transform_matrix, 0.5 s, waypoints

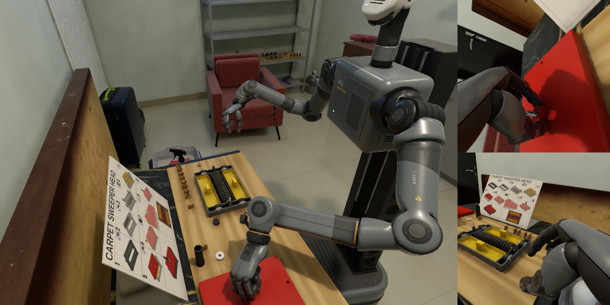R 481 -308 145, 0 59 -81, 90 36 26, 21, tips 17 21 124, 26 72 125, 6 44 75, -13 40 66. L 544 409 51, -18 39 -90, -79 -60 -10, 10, tips 16 -26 123, 25 -62 124, 6 -44 72, -13 -40 64. Base. Camera 633 766 748, -10 -82 -56, -99 13 -3
right matrix: -0.445 0.895 -0.005 0.481 0.722 0.362 0.589 -0.308 0.529 0.259 -0.808 0.145; gripper: 0.021; thumb: 0.017 0.021 0.124; index: 0.026 0.072 0.125; middle: 0.006 0.044 0.075; ring: -0.013 0.040 0.066
left matrix: 0.579 -0.795 -0.183 0.544 -0.700 -0.599 0.389 0.409 -0.419 -0.097 -0.903 0.051; gripper: 0.010; thumb: 0.016 -0.026 0.123; index: 0.025 -0.062 0.124; middle: 0.006 -0.044 0.072; ring: -0.013 -0.040 0.064
base: 0.000 0.000 0.000

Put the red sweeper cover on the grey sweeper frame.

right matrix: -0.446 0.895 -0.004 0.481 0.722 0.362 0.589 -0.309 0.529 0.259 -0.808 0.145; thumb: 0.017 0.020 0.124; index: 0.025 0.072 0.125; middle: 0.006 0.044 0.074
left matrix: 0.572 -0.800 -0.179 0.544 -0.705 -0.592 0.390 0.406 -0.418 -0.097 -0.903 0.101; gripper: 0.000; thumb: 0.018 -0.039 0.120; index: 0.024 -0.050 0.120; middle: 0.006 -0.044 0.068; ring: -0.013 -0.040 0.060
